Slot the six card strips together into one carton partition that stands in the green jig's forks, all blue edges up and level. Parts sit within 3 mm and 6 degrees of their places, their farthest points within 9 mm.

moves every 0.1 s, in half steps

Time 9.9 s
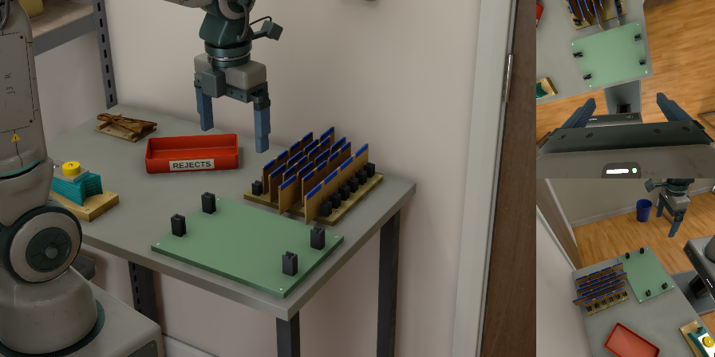C529 R480659557500600499574500432110e413571509

hold
B504500500
B514500500
B522500500
B521500500
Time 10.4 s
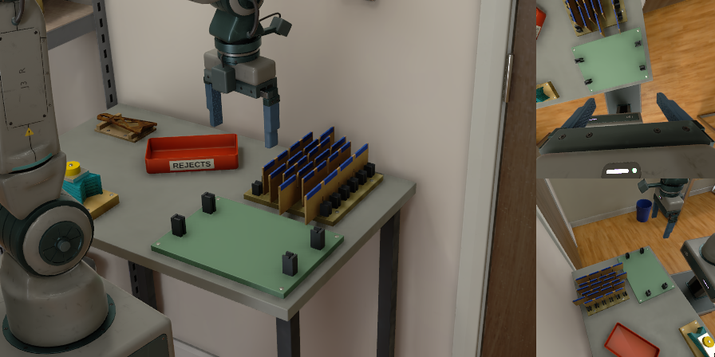C529 R484659562500600499574500432110e416571512

hold
hold
hold
hold
hold
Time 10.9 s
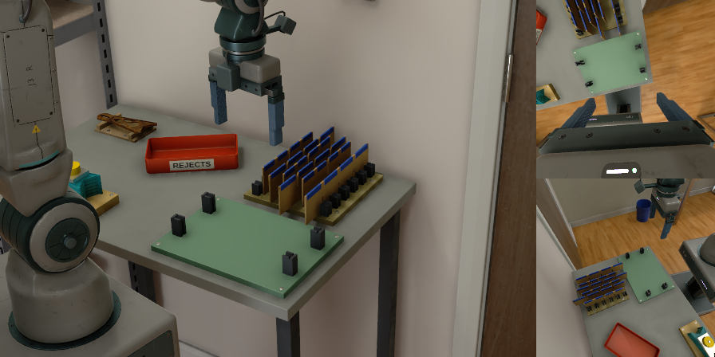C529 R485659563500600499574500432110e418571514

hold
hold
hold
R502502507500500500460
R508506516500498500460
R517514541500496500460
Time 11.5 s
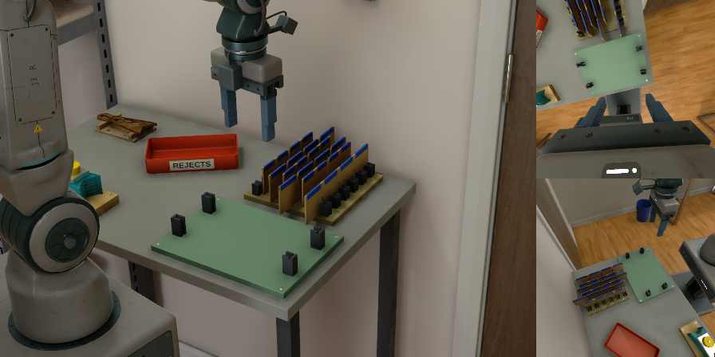C529 R486659565500600499574500433070e420571515

R525524562500496500460
R533534581500494500460
R537542592500494500478
R539544596503494500500
R540546599503494500500
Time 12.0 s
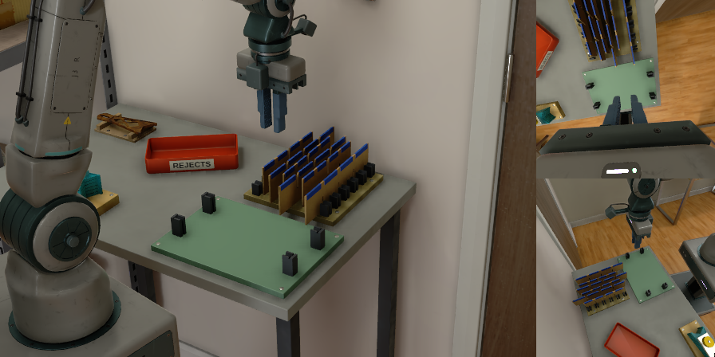C529 R496670588499600500578500437018e436575531

R538546598501492498500
R539546596501492498500
R539544596503494500500
R539544596503494500500
R538546595501494498500
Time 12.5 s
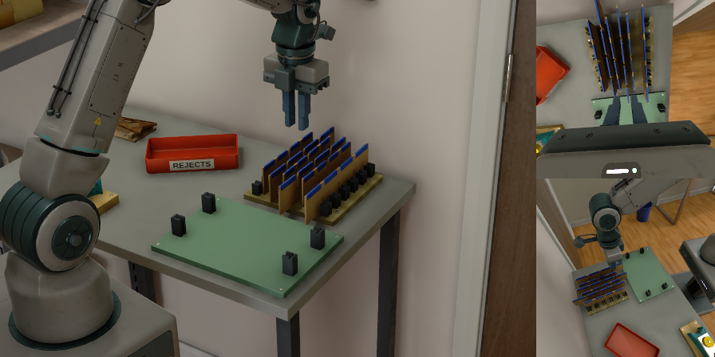C529 R506682615499600500582500442018e453587552

R537544589501494498500
R530536569501494498500
R522528547
R510516526
R504506511500498500500
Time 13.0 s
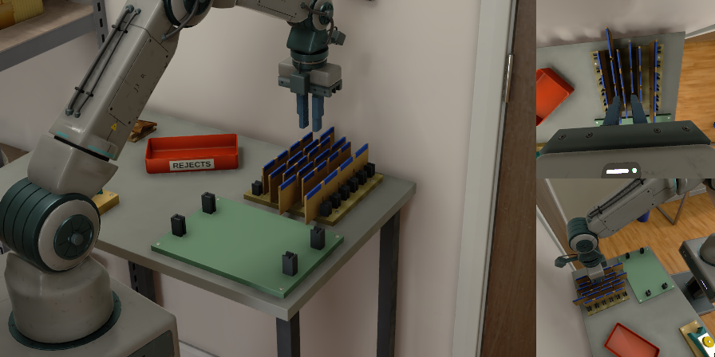C529 R512690629500600500583500445018e461600565

R502500501
hold
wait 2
R501508496500502500492
R503518490
R506538479
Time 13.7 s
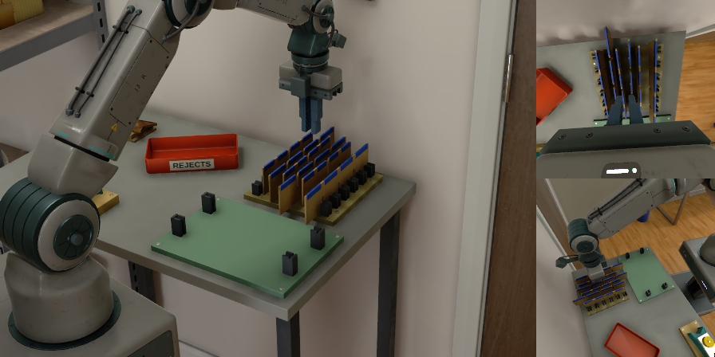C529 R513692628500600500583500445010e461600565

R508552473500502500500
R507546478
R503530487500500497500
R499516494
R500506500500500500500
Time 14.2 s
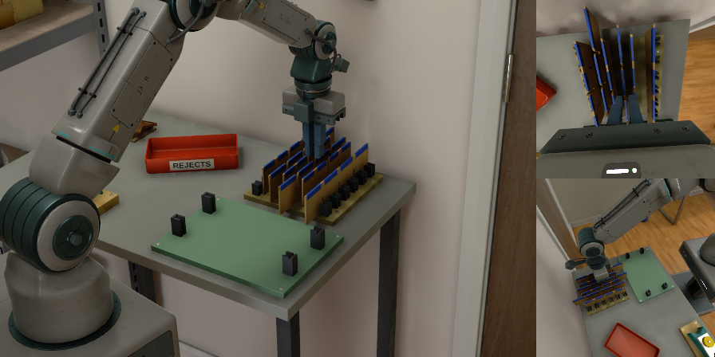C529 R514702623501600499583499444010e463601565

hold
hold
hold
hold
R498506499
R497514500
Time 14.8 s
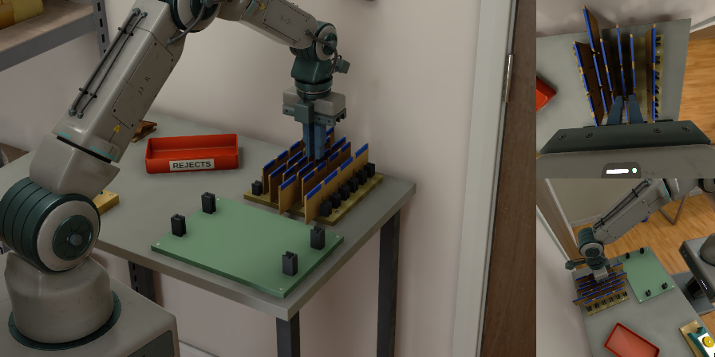C529 R514702623501600499583499444010e464602565

R497528500
R500538500
R500534500500502500500
R500520500
hold
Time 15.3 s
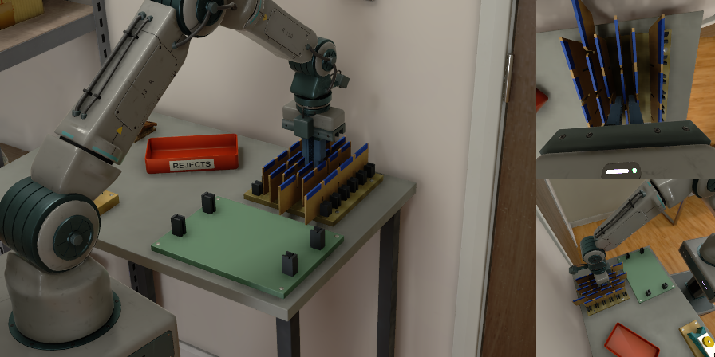C529 R514710623501600499583499443010e465604567

R500502500
hold
hold
R500500500500500500490
hold
hold
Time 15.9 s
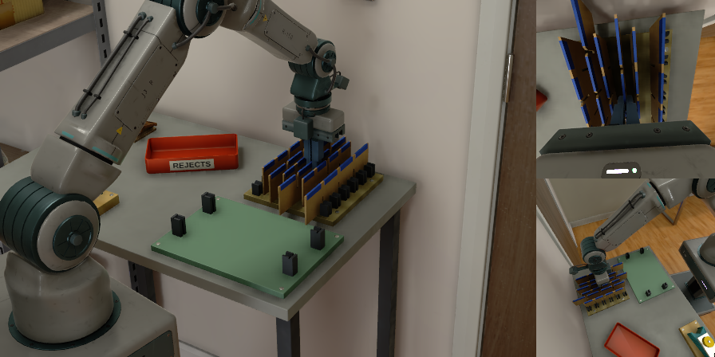C529 R513710623501600499583499444002e465605567

hold
R500498500
R500492500
R500480500
R500456500
R498434499
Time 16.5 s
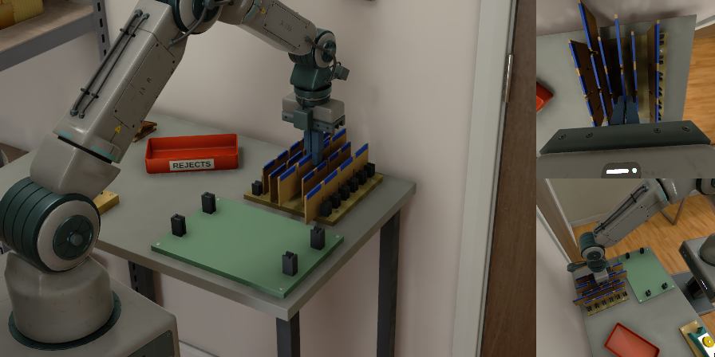C529 R514703623501600500582499443002e464603566

R496424495500504500500
R491430488500510500500
R479452468500528500500
R463474446500546500500
R452488428500560500500
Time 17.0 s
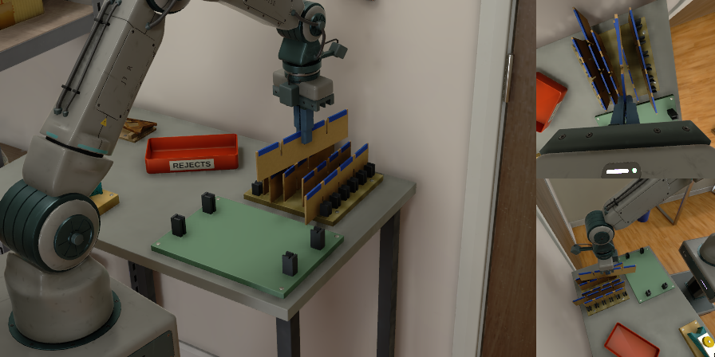C529 R507690615501600500565499424002e456592558

R444496419499566502500
R442500415499566502500
R443500413500566500500
R442498412500568500500
R441498413500568500500
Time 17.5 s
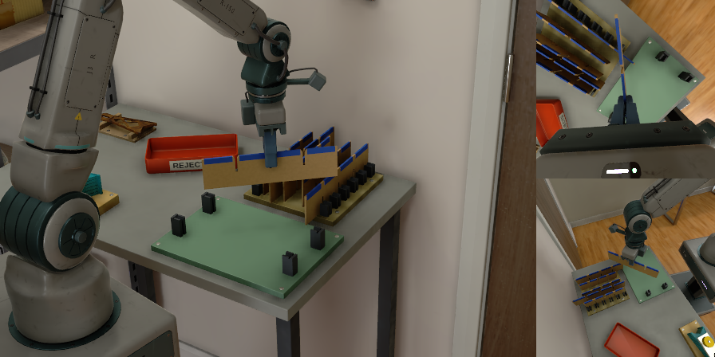C529 R491690591501600500507500400002e441580545

R442500415500568500500
R445502414500566500500
R447510421499564502500
R454522432499558502500
R470532454500540500500
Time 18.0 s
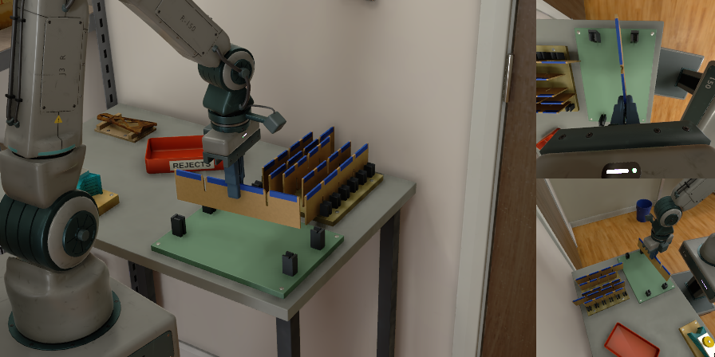C529 R477693571501600500451500413002e430573531

R486534476500522500500
R495526491
R500514497
R500504500500500500500
hold
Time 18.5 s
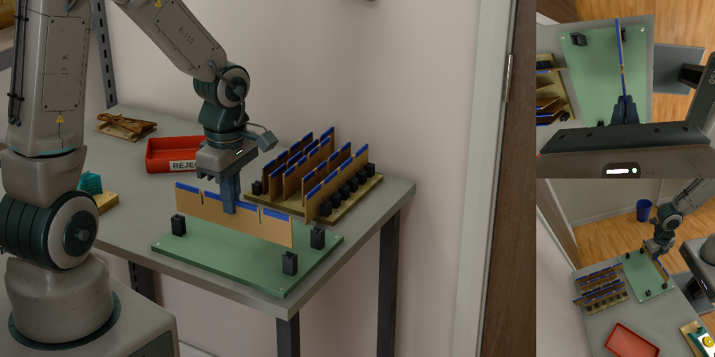C529 R476698569501600499446500416002e431574532

hold
R500500500
hold
R497504500
R497508500499502502500
R497516500
R498526499
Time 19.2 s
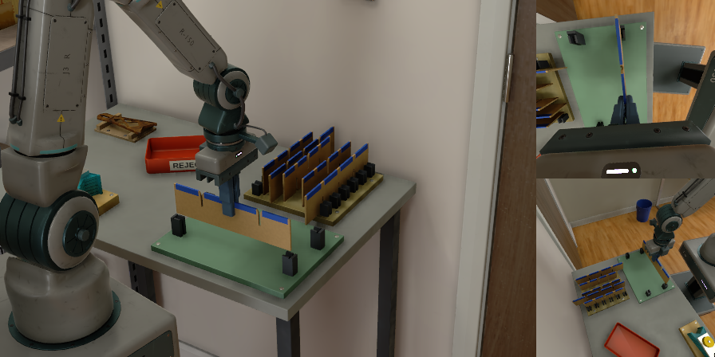C529 R476700569500600499445499416002e431574534

R498536499
R500540500
R500538500
R500532500
R500520500
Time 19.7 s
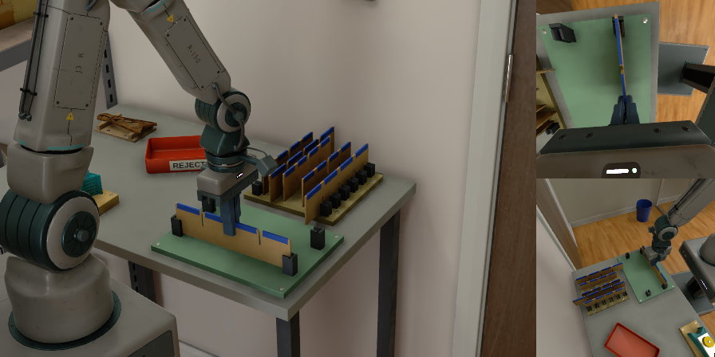C529 R476710569500600499445499416002e437577541

R500510500
hold
hold
R500504500500500500510
R500502500500500500507
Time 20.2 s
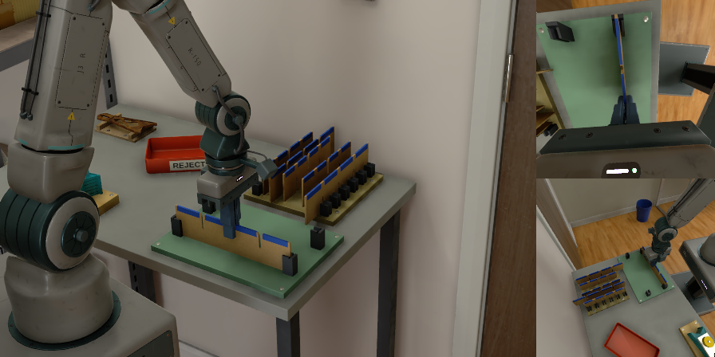C529 R475710569500600499445499416010e437578542

R500494500
R500480500
R500460500
R504446505500496500500
R510452520500484500500
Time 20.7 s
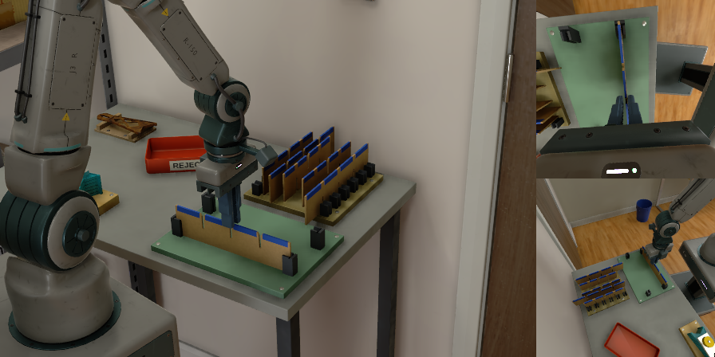C529 R476703569500600499446499416008e433575536

R518468539500470500500
R531486564499454502500
R540496582499444502500
R546500591500440500500
R546500594501438498500
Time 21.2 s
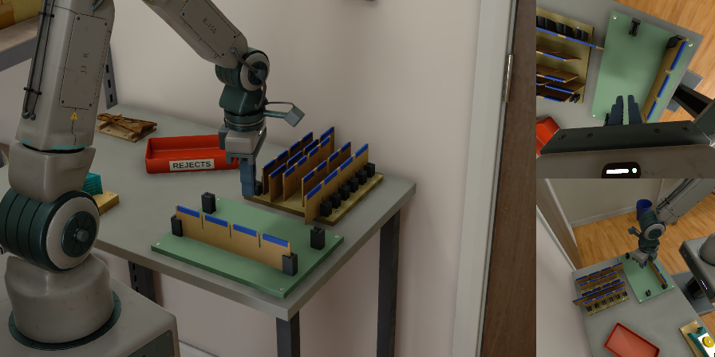C529 R485698587500600498486498401008e439579545

R546500594500438500500
R545502595502438501500
R545502595502438501500
R546500594501438498500
R546500594501438498500
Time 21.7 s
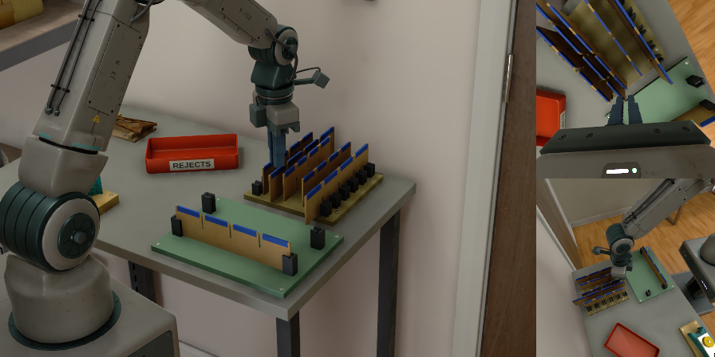C529 R497699613500600499544499410008e451590558

R546500591500438500500
R544504584502440501500
R536510574503446500500
R525512550501464498500
R513512525501480498500
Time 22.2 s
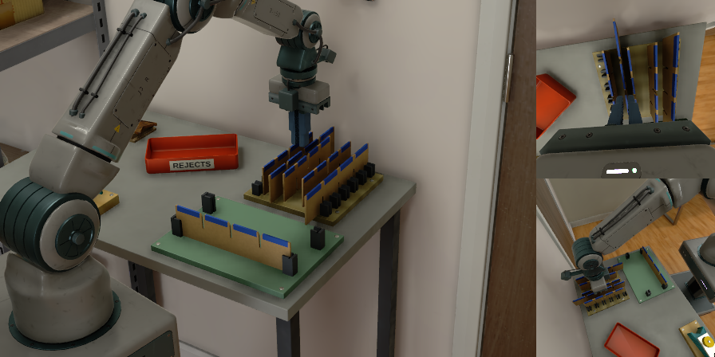C529 R508700633500600499582499442008e462604569

R505508509
R502506501
R500502500500500500500
hold
hold
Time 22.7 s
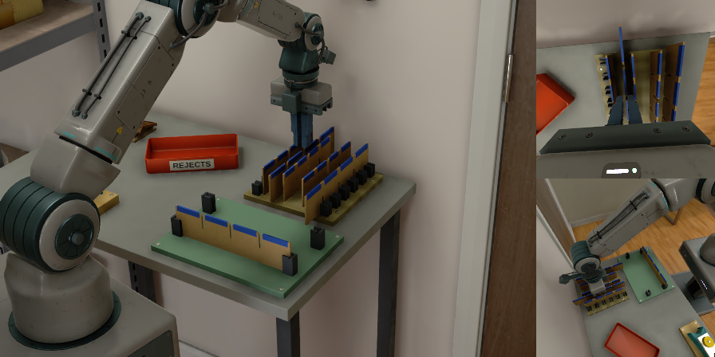C529 R508702635500600499584499446008e463606570

R500506500
R502514501
R503530500
R501540498
R501536498
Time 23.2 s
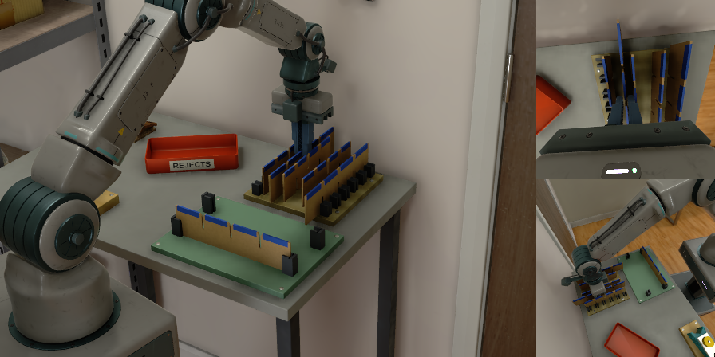C529 R509708635500600499584499446008e464608571

R500522500
hold
hold
R500500500
hold
R500500500500500500492
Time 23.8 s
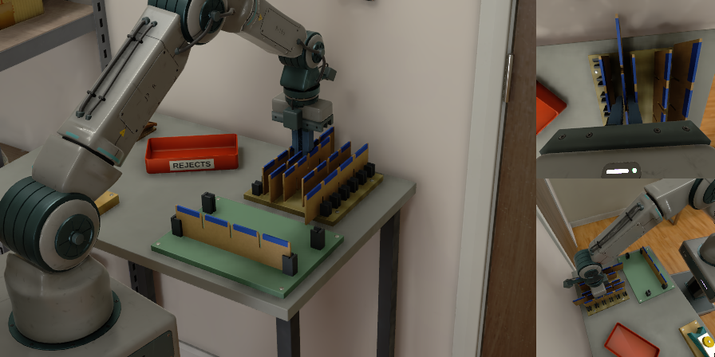C529 R509710635501600499584499446008e465609572

hold
hold
R500492500
R500480500
R500456500
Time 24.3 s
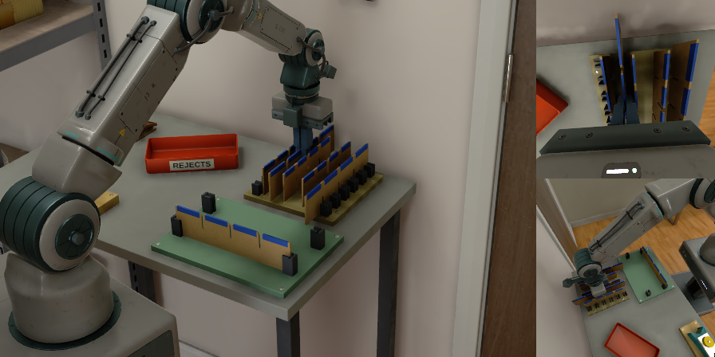C529 R509709635501600499584499446002e464608572

R500434500500502500500
R498424496500506500500
R496428489500512500500
R486452472500528500500
R478476453500548500500
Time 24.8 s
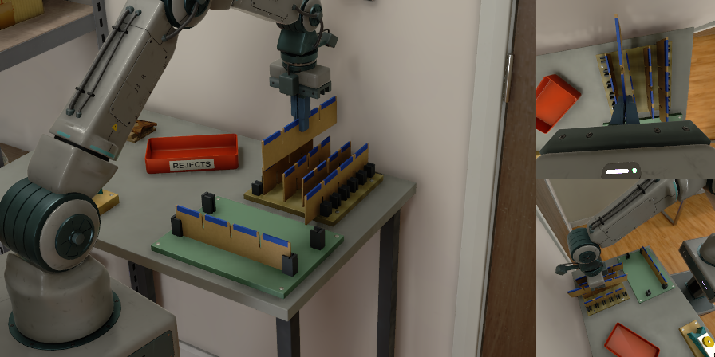C529 R507692632501600499577499436002e459600566

R472490438500560500500
R471496430499566502500
R469498426499568502500
R468500427500568500500
R466500426500568500500
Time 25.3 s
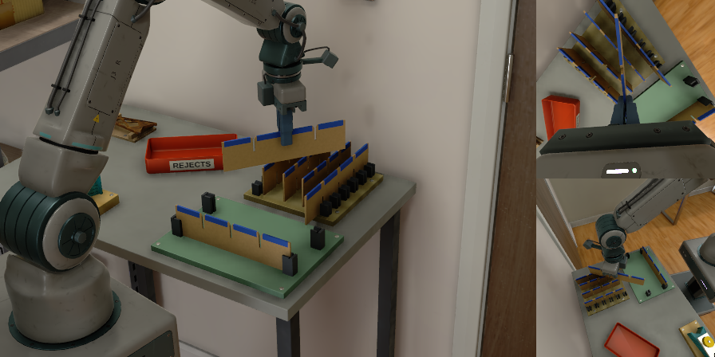C529 R499690613501600500526499404002e449588557

R468498424499568502500
R469498426499568502500
R469502428500568500500
R471512432498564499500
R475524440497558500500
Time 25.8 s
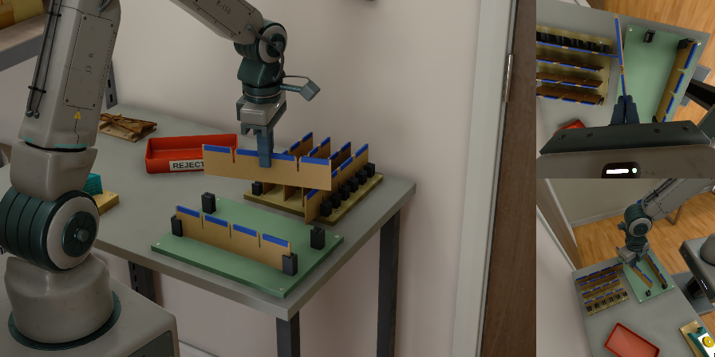C529 R490691593500600499464500407002e439580547

R483534459499542502500
R492536478500522500500
R499528492500510500500
R498516499
hold
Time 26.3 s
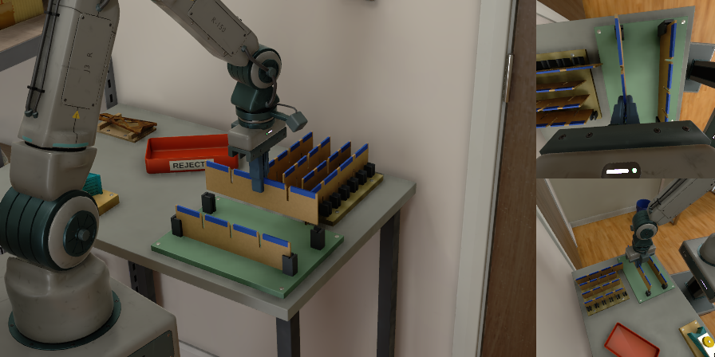C529 R488699587500600499444499417002e439580547

hold
hold
R500502500500498500500
R501508498
R501518498
R501528498501498498500
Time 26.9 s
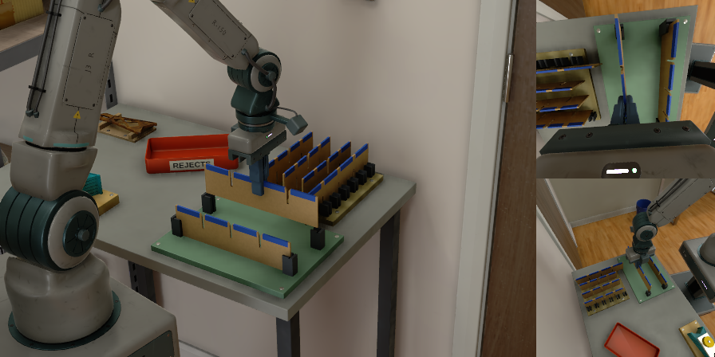C529 R488701587500600499445499416002e440581548

R500536500
R500538500500500500500
R501536498
R501532498
R500522500
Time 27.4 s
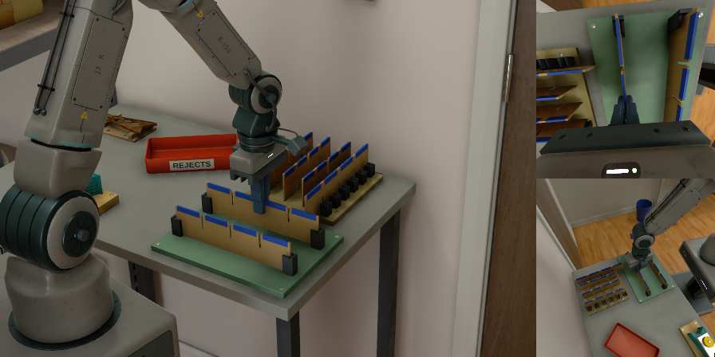C529 R488710587500600499446500416002e444584553

R498512499
hold
hold
R498506499499500502512
R498502499
R498498499
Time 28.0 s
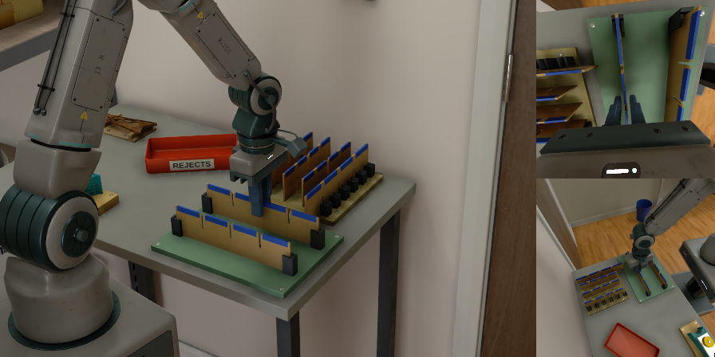C529 R488711587500600499446499416014e444584553

R500486503
R500460503500498500500
R504442505500494500500
R509450517500478500500
R518470532500460500500
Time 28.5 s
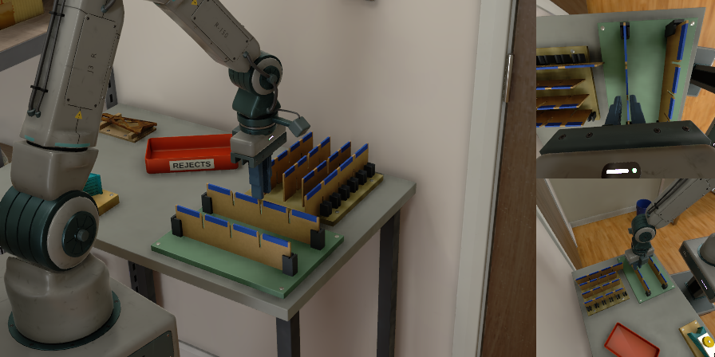C529 R489701589500600499452499412014e441581549

R526488551500444500500
R532496563500434500500
R536500568500430500500
R537500569500430500500
R536498568500430500500
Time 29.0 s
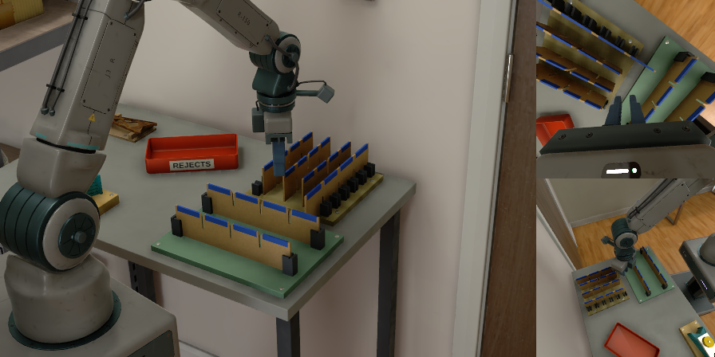C529 R498699605500600499510499401014e449587556

R536498568500430500500
R536500568500428500500
R537502567503428500500
R534504564503432500500
R532506557500438500500
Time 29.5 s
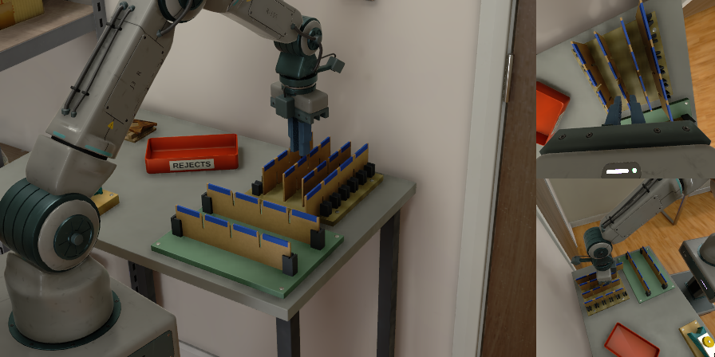C529 R508699624500600499570500428014e460598563

R522512540500454500500
R513514520501474498500
R504510508501488498500
hold
R500504500
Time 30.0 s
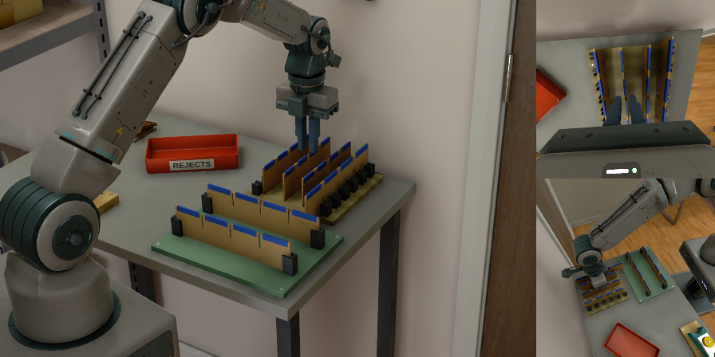C529 R511702630500600499585499447014e465604567

hold
hold
hold
R498506499
R498514499
R498530499
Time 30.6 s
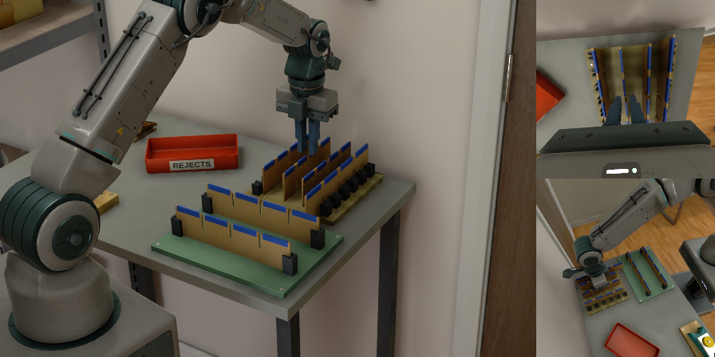C529 R511703629500600499585499447014e465604567

R500542500
R500536500
R500520500
R501508498
hold
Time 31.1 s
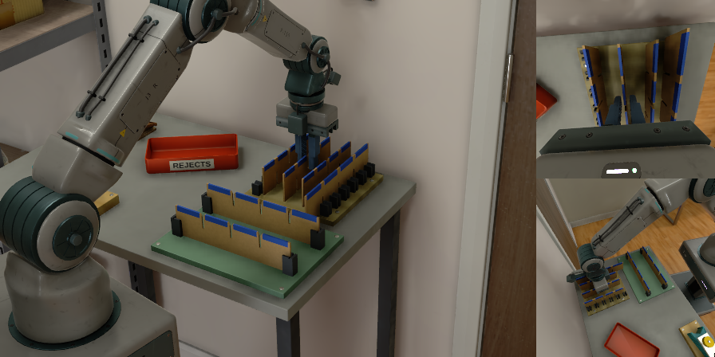C529 R511711629500600499585499447014e466607569

R500500500
hold
hold
hold
R500500500500500500486
hold
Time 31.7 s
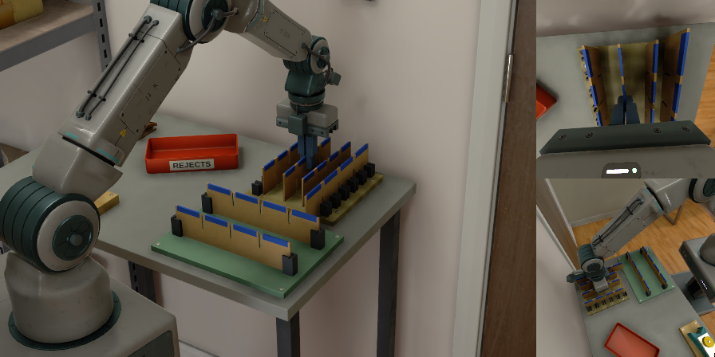C529 R511711629500600499585499447002e466607569

hold
hold
R500496500
R500488500
R500466500
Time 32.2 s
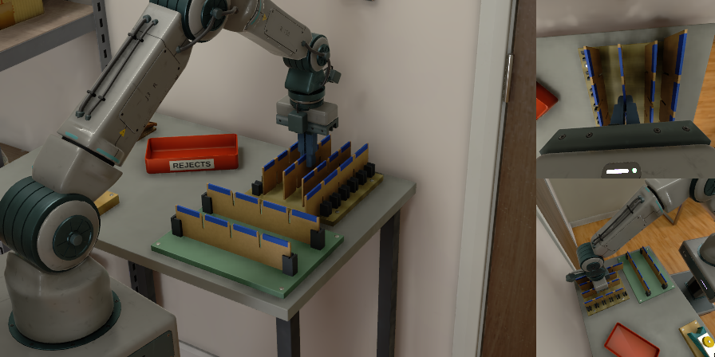C529 R511709629500600499585499447002e466607569

R500440500
R498424496
R492424491
R477442477
R457468454
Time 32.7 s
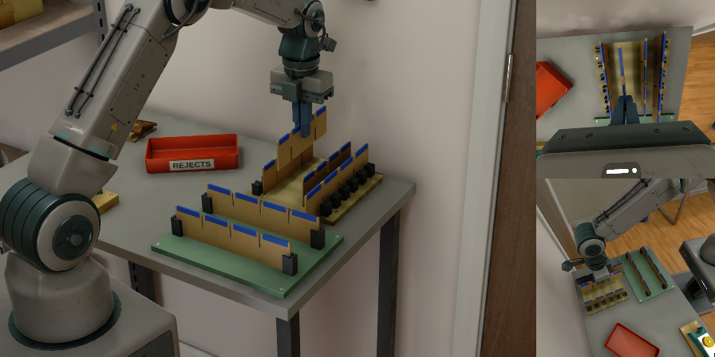C529 R507692626501600500585499447002e461598563

R441486436
R431494426
R424498421499502502500
R423500420
R426500420
